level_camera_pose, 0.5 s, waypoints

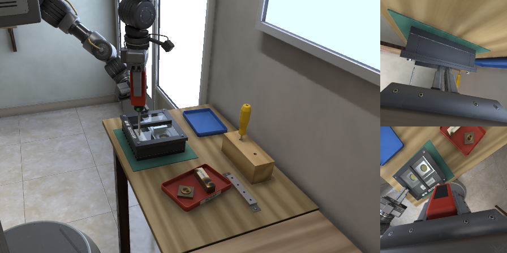R -120 410 900, 1 100 0, 1 0 -100, 42. L -130 583 1100, 56 44 -70, 78 -1 63, 6. Base. Camera 658, 3 50 86, 100 -6 0
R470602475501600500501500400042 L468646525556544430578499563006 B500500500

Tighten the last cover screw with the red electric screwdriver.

R478601503500600499495499400032 L467648525555547431578500563008
